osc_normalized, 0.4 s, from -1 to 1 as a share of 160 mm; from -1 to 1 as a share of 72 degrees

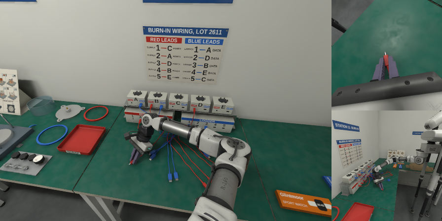R 644 218 17, -43 35 -84, 62 78 1, 11. Base. Head 7 39. Camera 255 11 657, 77 10 -63, 13 -99 0

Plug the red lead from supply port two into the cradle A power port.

[0.049, 0.026, 0.455, -0.002, 0.000, -0.123, 1.00, 0.000, 0.000, 0.000, 0.000, 0.000]
